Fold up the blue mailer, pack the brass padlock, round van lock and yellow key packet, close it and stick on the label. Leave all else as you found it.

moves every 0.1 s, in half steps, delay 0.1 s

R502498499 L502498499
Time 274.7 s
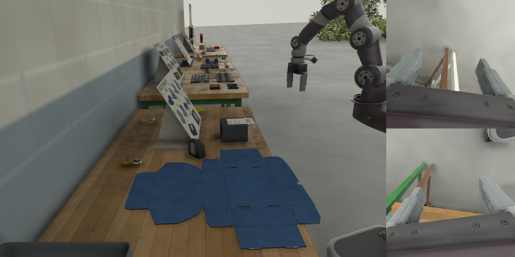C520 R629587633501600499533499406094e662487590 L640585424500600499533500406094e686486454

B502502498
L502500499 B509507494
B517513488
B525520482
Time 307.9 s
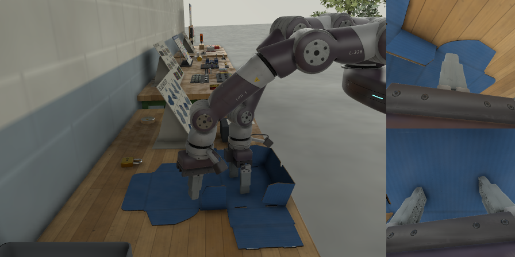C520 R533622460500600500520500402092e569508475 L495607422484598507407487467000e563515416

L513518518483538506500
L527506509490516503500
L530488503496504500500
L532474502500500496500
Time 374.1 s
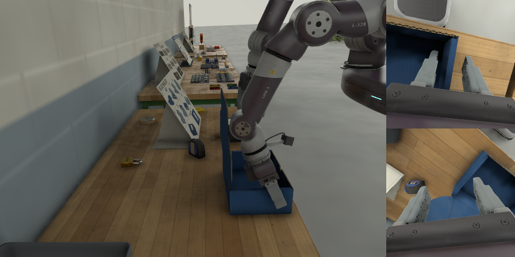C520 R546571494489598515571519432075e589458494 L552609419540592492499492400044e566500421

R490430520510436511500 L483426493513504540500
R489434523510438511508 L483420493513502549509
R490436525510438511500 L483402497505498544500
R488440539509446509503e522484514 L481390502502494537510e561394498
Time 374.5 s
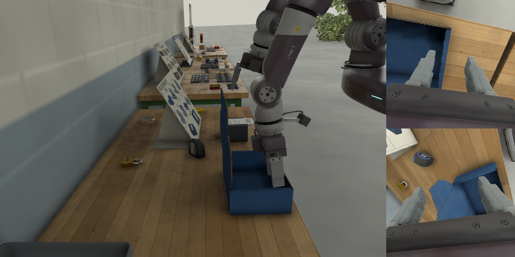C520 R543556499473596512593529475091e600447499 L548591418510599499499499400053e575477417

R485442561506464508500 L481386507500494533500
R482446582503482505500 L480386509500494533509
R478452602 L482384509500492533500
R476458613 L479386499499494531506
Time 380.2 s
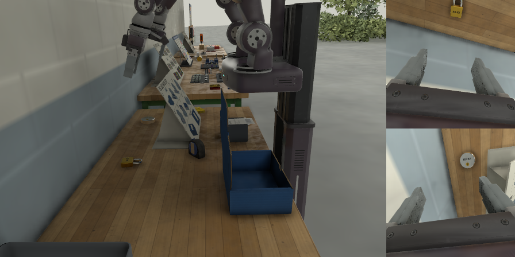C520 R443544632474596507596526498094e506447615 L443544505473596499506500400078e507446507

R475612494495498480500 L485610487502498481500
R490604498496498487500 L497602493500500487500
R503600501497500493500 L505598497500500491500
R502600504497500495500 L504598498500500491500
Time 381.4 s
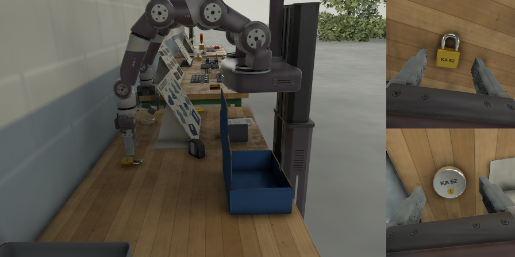C520 R436608633500600500600500499094e476494622 L437607502500600500507500400078e475491504

hold
L500498500
hold
R500498500 L498498501
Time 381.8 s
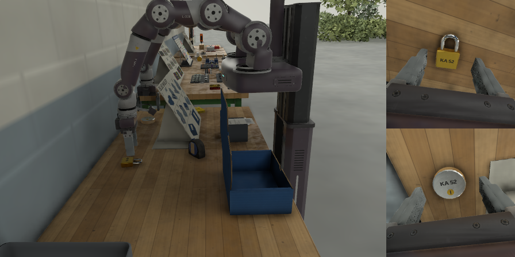C520 R436608633500600500600500499094e476494622 L438607502500600500507500400078e475491504

R498498501
hold
R502498499
hold
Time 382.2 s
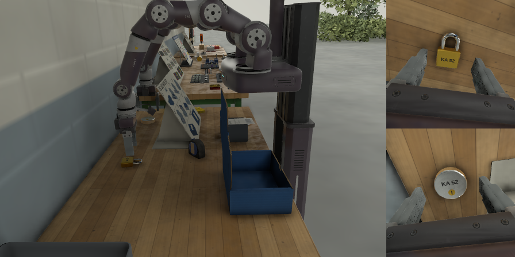C520 R436608633500600500600500499094e476495622 L438607502500600500507500400078e475491504

hold
R499518489 L485516501
R499536480 L469534499
R499542483 L471542499
R499540489 L481540498
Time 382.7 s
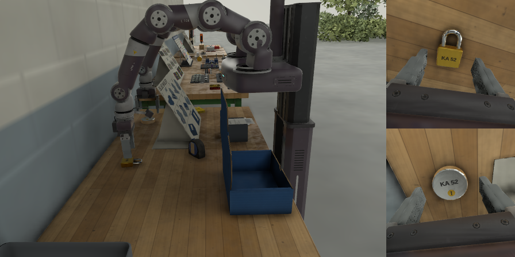C520 R436612631500600500600500499094e475498621 L434611502500600500507500400078e473496505

R502536495 L493538499
R504532498 L500534500
R504518498 L503520501
R502504499
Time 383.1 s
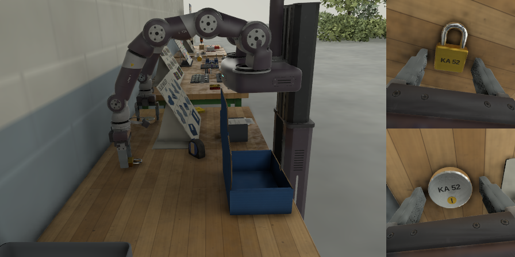C520 R435622629501600500600499499094e474507620 L431621502500600500507500400078e472507504

hold
R502498499500500500465 L502498499500500500479
hold
hold
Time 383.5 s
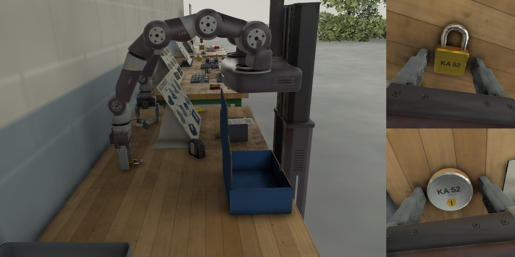C520 R435622629500600500600500499074e474507620 L431621502500600500507500400057e472507505

hold
hold
L502498499500500500479
hold
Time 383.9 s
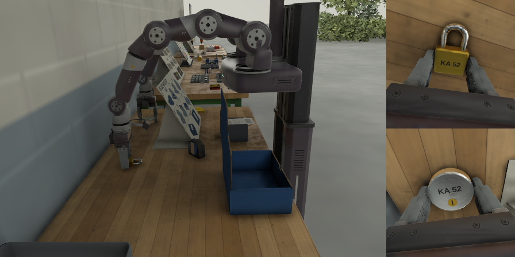C520 R435622629501600500600499499072e474507620 L431621502500600500507500400050e472507505

hold
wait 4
R503498501
R504496500 L504498500
hold
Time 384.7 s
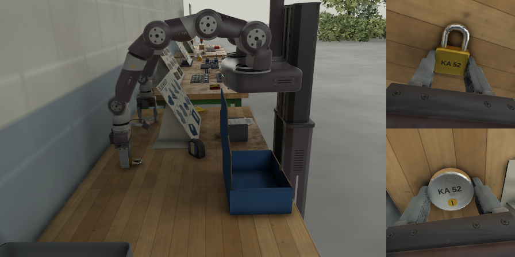C520 R435622629501600500600499499072e474507620 L431621502500600500507500400050e472507505

hold
hold
R502454499 L502454499
R502410499 L502410499
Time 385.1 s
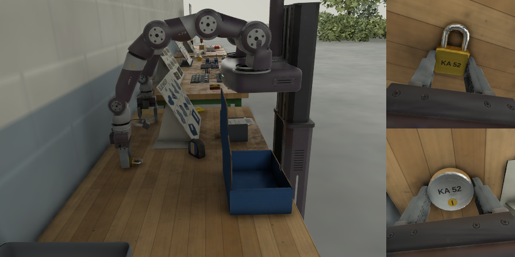C520 R436619629501600500600499499072e474503620 L431618502500600500507500400050e472503505

R503392501 L504390498
R504392500 L508390498500500500500
R504386500500500504500 L511386499500500504500
R505382502503500510500 L516384501500500509500
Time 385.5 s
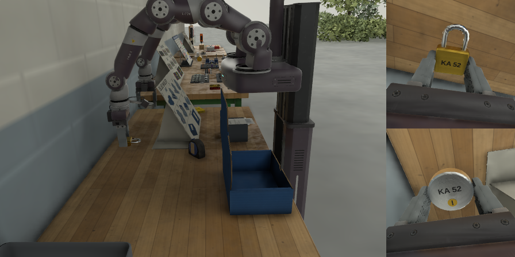C520 R436596629498600500600502499072e479483619 L432594502498600500507500400050e478482505

R508380503503502512500 L522380500499500512500
R511378504503502512500 L524378500500500513500
R512378503503500512500 L526378499500500513500
R512378503503500512500 L524380500499500512500
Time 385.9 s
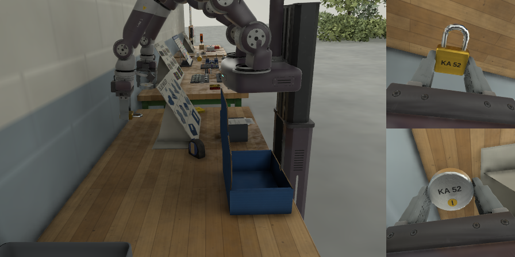C520 R437573630490599503599510498072e488467618 L437571502488599500507500400050e488465505

R514380502503500516500 L525380501501500515500
R517382499505500520500 L525382501501500520500
R524380495507500523500 L527380500498500523500
R528388493506500526500 L528388498499500525500
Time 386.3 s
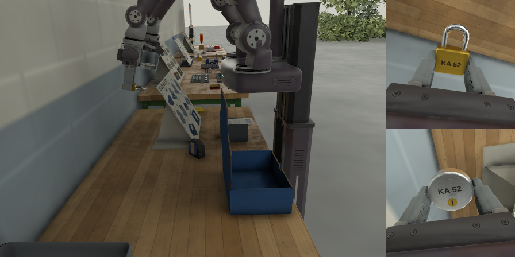C520 R441545630474596507597526499072e510445613 L443542503472596499507501400050e513443507

R520430495503500516500 L519430498501500515500
R506476499 L506476499
R494496501
hold
